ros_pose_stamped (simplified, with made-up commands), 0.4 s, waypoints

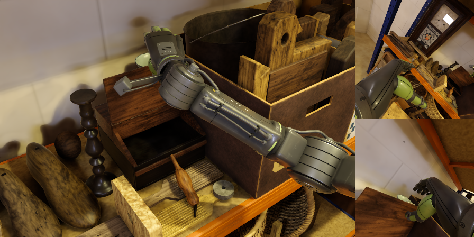R 624 -622 291, 32 -70 -63, 25 -58 77, 65, tips 15 7 124, 21 87 125, 4 87 125, -12 88 122, -27 88 109. L 484 93 210, 6 -95 -31, -99 -10 10, 96, tips 15 12 123, 21 -106 124, 4 -106 125, -13 -107 122, -28 -104 102. Camera 425 80 630, 16 -80 -57, -98 -19 -2
right_pose: {position: {x: 0.6239, y: -0.6219, z: 0.2914}, orientation: {x: 0.884, y: 0.188, z: 0.095, w: 0.417}}
right_gripper: {position: 0.0655}
right_thumb: {thumb_x: 0.0148, thumb_y: 0.0068, thumb_z: 0.1243}
right_index: {index_x: 0.0210, index_y: 0.0871, index_z: 0.1252}
right_middle: {middle_x: 0.0040, middle_y: 0.0874, middle_z: 0.1249}
right_ring: {ring_x: -0.0125, ring_y: 0.0879, ring_z: 0.1218}
right_little: {little_x: -0.0273, little_y: 0.0883, little_z: 0.1090}
left_pose: {position: {x: 0.4845, y: 0.0932, z: 0.2097}, orientation: {x: 0.620, y: -0.522, z: 0.406, w: 0.422}}
left_gripper: {position: 0.0960}
left_thumb: {thumb_x: 0.0150, thumb_y: 0.0119, thumb_z: 0.1231}
left_index: {index_x: 0.0211, index_y: -0.1056, index_z: 0.1242}
left_middle: {middle_x: 0.0040, middle_y: -0.1062, middle_z: 0.1253}
left_ring: {ring_x: -0.0126, ring_y: -0.1069, ring_z: 0.1215}
left_little: {little_x: -0.0282, little_y: -0.1044, little_z: 0.1022}

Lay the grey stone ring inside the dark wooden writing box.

right_pose: {position: {x: 0.5370, y: -0.5135, z: 0.2281}, orientation: {x: 0.915, y: 0.255, z: 0.061, w: 0.305}}
right_gripper: {position: 0.0680}
right_thumb: {thumb_x: 0.0149, thumb_y: 0.0053, thumb_z: 0.1242}
right_index: {index_x: 0.0210, index_y: 0.0882, index_z: 0.1252}
right_middle: {middle_x: 0.0041, middle_y: 0.0886, middle_z: 0.1248}
right_ring: {ring_x: -0.0124, ring_y: 0.0891, ring_z: 0.1217}
right_little: {little_x: -0.0271, little_y: 0.0885, little_z: 0.1090}
left_pose: {position: {x: 0.4844, y: 0.0933, z: 0.2097}, orientation: {x: 0.620, y: -0.522, z: 0.407, w: 0.422}}
